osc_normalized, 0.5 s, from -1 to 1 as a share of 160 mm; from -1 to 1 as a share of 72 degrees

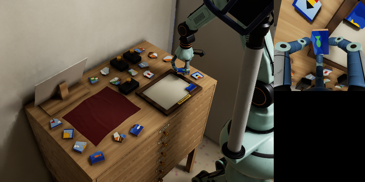R 422 32 57, 0 0 -100, -21 98 0, 46, tips 0 -32 147, 26 15 146, -26 16 146. Base. Camera -433 910 1027, 60 -41 -69, -56 -83 0

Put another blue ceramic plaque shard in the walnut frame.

[-0.575, 0.498, -0.034, 0.003, 0.001, 0.597, 0.57, 0.000, 0.000, 0.000, 0.000, 0.000, 0.000, 0.000, 0.000, 0.000, 0.000, 0.000, 0.000]
